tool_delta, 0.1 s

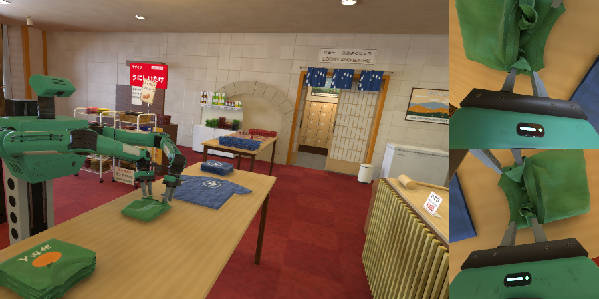R -366 541 1266, 30 89 -34, -43 -19 -88, 34. L -244 542 1220, -12 94 -31, 34 34 88, 34. Base. Camera 593, 2 20 98, 100 -10 0

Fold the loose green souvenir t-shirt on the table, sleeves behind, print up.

R507503483506500500500 L500494482490500500500
